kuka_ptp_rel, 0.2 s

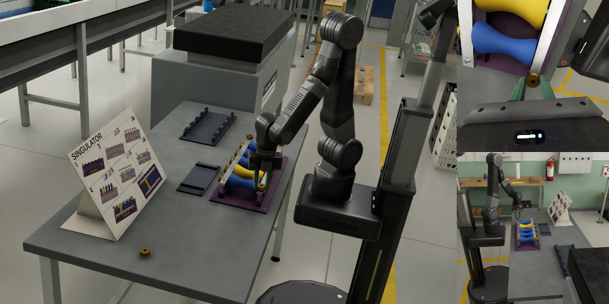R joints -46 21 123 0 36 114, 296 155 91, -1 0 -100, -93 -37 0, 29. Torso joints 484. Base. Camera 86 1586 916, 21 -87 -44, -96 -27 9

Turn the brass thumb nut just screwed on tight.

PTP_REL {A1 0.30, A2 -0.01, A3 -0.01, A4 0.27, A5 -0.02, A6 22.81}
GRIP(0.2)
